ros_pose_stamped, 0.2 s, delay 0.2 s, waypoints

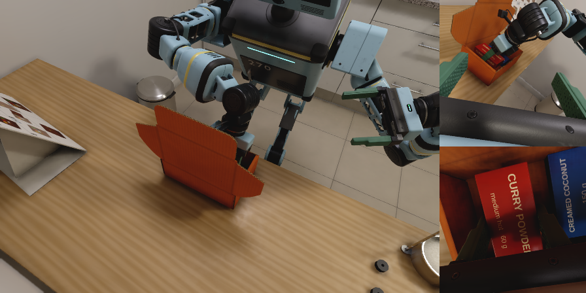R 588 39 862, 35 0 -94, -1 -100 0, 57. L 444 286 1062, 40 -89 -21, -86 -45 24, 110. Base. Camera 965 204 1474, -56 -27 -78, -47 88 4
right_pose: {position: {x: 0.5875, y: 0.0386, z: 0.8625}, orientation: {x: 0.984, y: -0.003, z: 0.178, w: 0.000}}
right_gripper: {position: 0.0566}
left_pose: {position: {x: 0.4441, y: 0.2861, z: 1.0617}, orientation: {x: 0.701, y: -0.338, z: 0.482, w: 0.403}}
left_gripper: {position: 0.1100}
base: {forward: 0.0000, left: 0.0000, turn_left: 0.000}

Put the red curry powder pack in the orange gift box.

right_pose: {position: {x: 0.5893, y: 0.0385, z: 0.8252}, orientation: {x: 0.984, y: -0.003, z: 0.179, w: -0.001}}
right_gripper: {position: 0.0465}
left_pose: {position: {x: 0.4440, y: 0.2858, z: 1.0625}, orientation: {x: 0.701, y: -0.338, z: 0.482, w: 0.403}}
base: {forward: 0.0006, left: -0.0001, turn_left: 0.000}
